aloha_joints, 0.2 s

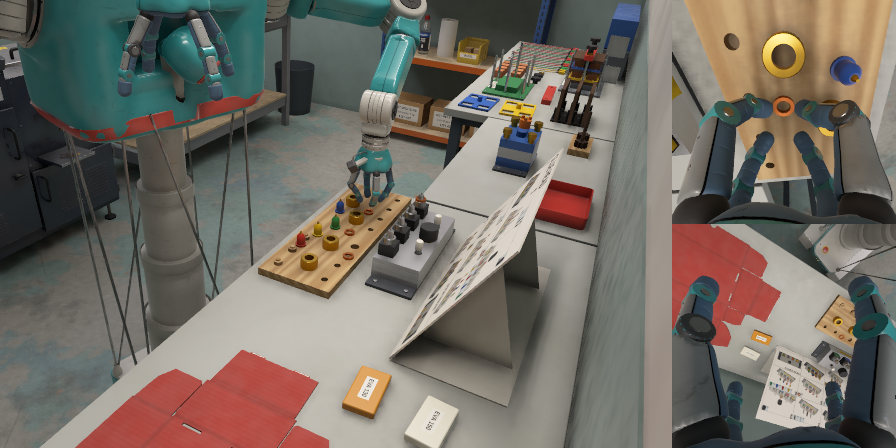R joints 96 60 -63 103 110 -103 -22, 416 -199 1242, 0 0 -100, 0 100 0, 126, tips 0 -73 123, 72 0 123, 0 72 123, -72 0 123. L joints 54 72 -90 120 -117 59 -61, 324 332 857, 0 0 -100, -61 -79 0, 31, tips 0 22 123, 22 0 123, 0 -22 123, -22 0 123. Torso joints 546. Base. Camera 1009 -571 1434, -57 65 -50, 73 68 6
[0.937, 1.258, -1.562, 2.088, -2.039, 1.038, -1.065, 0.24, 0.000, 0.022, 0.123, 0.022, 0.000, 0.123, 0.000, -0.022, 0.123, -0.022, 0.000, 0.123, 1.681, 1.040, -1.094, 1.804, 1.924, -1.803, -0.382, 1.00, 0.000, -0.073, 0.123, 0.072, 0.000, 0.123, 0.000, 0.072, 0.123, -0.072, 0.000, 0.123, 0.546, 0.000, 0.000, 0.000]

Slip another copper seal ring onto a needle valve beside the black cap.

[0.917, 1.235, -1.568, 2.056, -2.058, 1.023, -1.067, 0.25, 0.000, 0.022, 0.123, 0.022, 0.000, 0.123, 0.000, -0.023, 0.123, -0.022, 0.000, 0.123, 1.681, 1.040, -1.095, 1.803, 1.923, -1.804, -0.382, 1.00, 0.000, -0.073, 0.123, 0.072, 0.000, 0.123, 0.000, 0.072, 0.123, -0.072, 0.000, 0.123, 0.546, 0.000, 0.000, 0.000]
